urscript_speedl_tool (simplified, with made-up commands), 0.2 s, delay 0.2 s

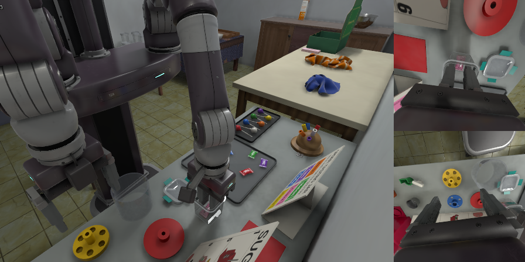R -199 328 232, 0 100 0, 60 0 80, 94. L 28 433 298, 0 100 -1, -74 0 68, 23. Base. Camera 468, 0 59 81, 100 0 0

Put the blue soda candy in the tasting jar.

right: speedl(in_tool([0.000, 0.000, 0.000, 0.00, 0.00, 0.00]), a=5)
right: rq_move(0)
left: speedl(in_tool([-0.069, 0.034, -0.123, 0.01, 0.01, 0.26]), a=5)
left: rq_move(173)
set_base([0.000, 0.000, 0.00])
